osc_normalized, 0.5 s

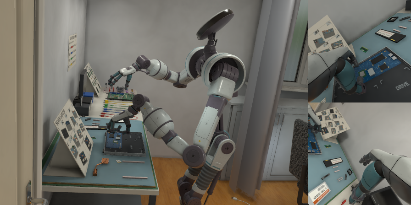R 566 -374 277, 38 -12 -92, 81 52 27, 119, tips 21 -14 152, 33 129 154, 9 130 155. L 572 61 71, -1 -3 -100, -100 5 1, 24, tips 24 -27 133, 25 -89 135, 9 -54 92. Base. Camera 702 1826 751, -18 -95 -25, -98 15 11

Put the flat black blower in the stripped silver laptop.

[0.048, 0.000, -0.025, 0.001, -0.007, -0.007, -0.92, 0.001, 0.027, 0.006, 0.000, -0.050, 0.006, 0.004, -0.031, 0.000, -0.003, 0.054, 0.022, 0.004, -0.021, 0.000, 0.60, 0.000, 0.000, 0.000, 0.000, 0.000, 0.000, 0.000, 0.000, 0.000, 0.000, 0.000, 0.000]
